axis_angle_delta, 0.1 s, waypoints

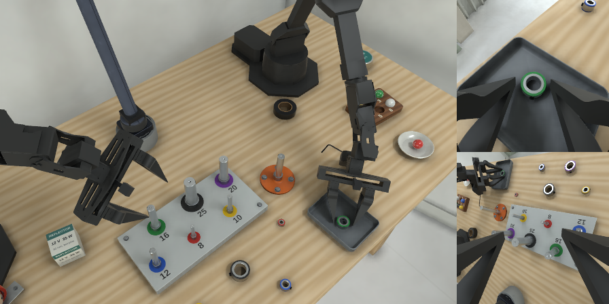R 300 -122 215, 29 52 -80, 30 -85 -44, 66. L 500 217 17, 41 -56 -72, -81 -59 0, 40. Camera 668 -260 807, -47 40 -79, 65 76 0

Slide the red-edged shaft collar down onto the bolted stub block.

right position: 0.0 0.0 0.0; rotation: 0.02 0.99 -0.11 0.2
left position: -0.2 0.1 -0.1; rotation: 0.05 0.93 0.36 1.1
